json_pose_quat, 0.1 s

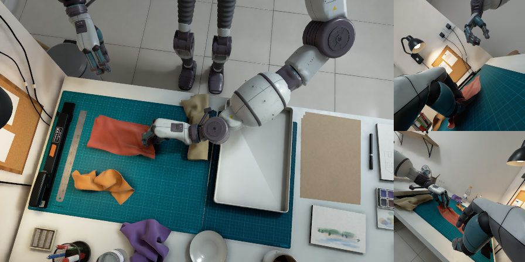R 451 -302 134, 25 24 -94, 92 24 31, 30, tips 22 33 153, 30 83 155, 6 83 155. L 679 -115 40, 27 -60 -75, 4 79 -61, 0, tips 21 -45 154, 30 -64 155, 5 -62 155. Base. Camera 924 78 1038, -29 -3 -96, -14 99 1
{"right": {"position": [0.451, -0.302, 0.134], "rotation": [0.028, 0.591, 0.787, 0.177], "gripper": 0.030, "thumb": [0.022, 0.033, 0.153], "index": [0.030, 0.083, 0.155], "middle": [0.006, 0.083, 0.155]}, "left": {"position": [0.679, -0.115, 0.040], "rotation": [0.135, -0.024, 0.936, -0.323], "gripper": 0.000, "thumb": [0.021, -0.045, 0.154], "index": [0.030, -0.064, 0.155], "middle": [0.005, -0.062, 0.155]}, "base": [0.000, 0.000, 0.000]}

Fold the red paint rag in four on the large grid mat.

{"right": {"position": [0.450, -0.302, 0.134], "thumb": [0.021, 0.033, 0.153]}, "left": {"position": [0.679, -0.117, 0.050], "rotation": [0.128, -0.019, 0.944, -0.304], "thumb": [0.021, -0.053, 0.152], "index": [0.029, -0.058, 0.154], "middle": [0.006, -0.060, 0.154]}}
